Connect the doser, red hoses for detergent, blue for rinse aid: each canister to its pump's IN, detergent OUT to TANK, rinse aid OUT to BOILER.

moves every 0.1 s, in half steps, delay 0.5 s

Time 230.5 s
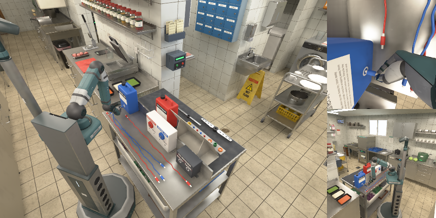C539 R399767582508523597517596476000t515537625i516557626m506544575e386640538

R513494506499500497500m500500497
R519494515498500496500m500500497
R521496519m500500497
R525496524498500499500m500500497
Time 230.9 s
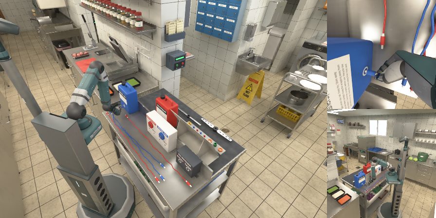C539 R399767582508523597517596476000t516538625i517555626m507544572e386640538

R528496526498500499500t505525489i505474488m500500497
R530492530499500497500t506520492i504479491m500500497
R524496526t505515495i503484494
Rt505510497i502489496m500500501
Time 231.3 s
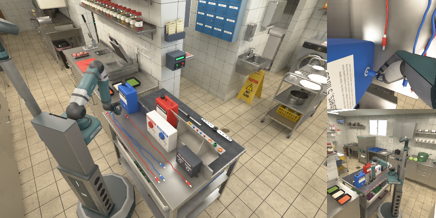C539 R400766582508524597519595475000t514539625i516555626m506544568e386639537

Rt505508498i502491497m500500503
hold
Rm500500503
hold
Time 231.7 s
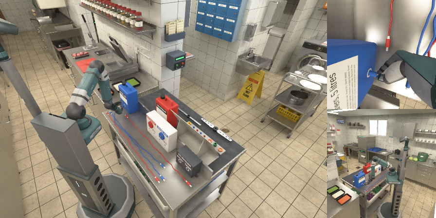C539 R403766584508527596519594472000t511539624i516554626m506544565e388637536

R514498519
R510498514
R505500506m500500501
R500500500
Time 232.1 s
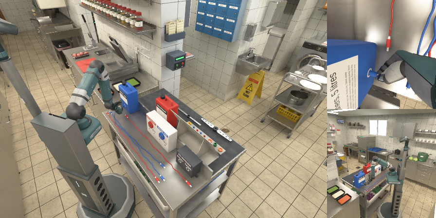C539 R403766584508527596520594472000t511539625i516555626m506544568e388637536

R496500495503500499500m500500501
R496500495
hold
hold
R498500499
